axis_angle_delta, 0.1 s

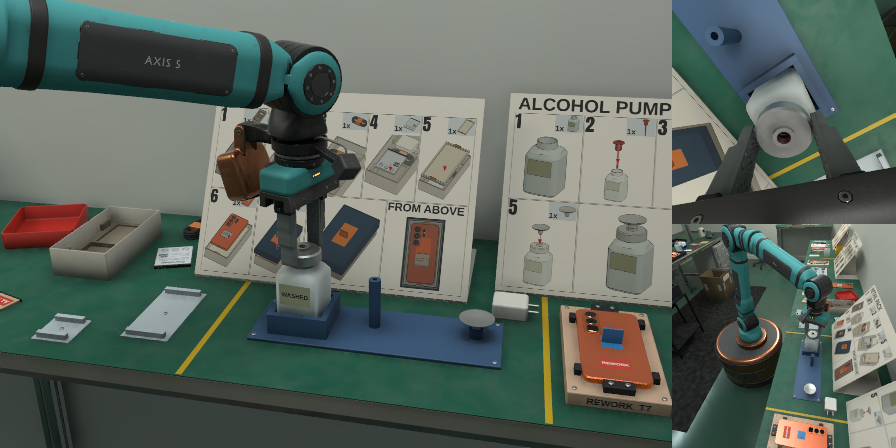R 689 2 115, 0 0 -100, -95 -30 0, 48. Camera 165 -717 518, 58 72 -38, 77 -63 -1

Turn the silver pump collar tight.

position: 0.0 0.0 0.0; rotation: 0.00 0.00 -1.00 31.5; gripper: 3.8
